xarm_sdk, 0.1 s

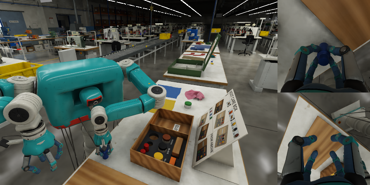R 374 -242 201, 1 0 -100, -35 94 0, 48, tips 0 -30 123, 31 0 123, 0 31 123, -31 0 123. L 296 -24 43, 0 1 -100, 47 -88 0, 26, tips 0 20 123, 20 0 123, 0 -20 123, -20 0 123. Base. Camera 817 -185 616, -73 52 -43, 58 81 -1
right.set_servo_cartesian([373.7, -242.4, 201.5, 179.9, 0.5, -159.3])
right.set_gripper_position(325)
right.move_thumb(0.0, -30.3, 123.4)
right.move_index(31.1, 0.0, 123.3)
right.move_middle(0.0, 31.2, 123.1)
right.move_ring(-30.9, 0.0, 123.4)
left.set_servo_cartesian([295.7, -24.4, 42.7, -179.8, -0.4, 28.2])
left.set_gripper_position(176)
left.move_thumb(0.0, 19.7, 123.0)
left.move_index(19.6, 0.0, 123.1)
left.move_middle(0.0, -19.8, 122.7)
left.move_ring(-19.8, 0.0, 122.7)
base.move(0.0, 0.0, 0.0)

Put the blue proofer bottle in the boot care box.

right.set_servo_cartesian([373.6, -242.5, 201.6, 179.9, 0.5, -159.3])
right.set_gripper_position(326)
right.move_thumb(0.0, -30.4, 123.4)
right.move_index(31.2, 0.0, 123.3)
right.move_middle(0.0, 31.4, 123.1)
right.move_ring(-31.4, 0.0, 123.4)
left.set_servo_cartesian([296.4, -24.4, 47.5, -179.8, -0.4, 28.2])
left.set_gripper_position(76)
left.move_thumb(0.0, 8.1, 117.7)
left.move_index(2.0, 0.0, 114.7)
left.move_middle(0.0, -4.7, 115.5)
left.move_ring(-3.2, 0.0, 114.7)
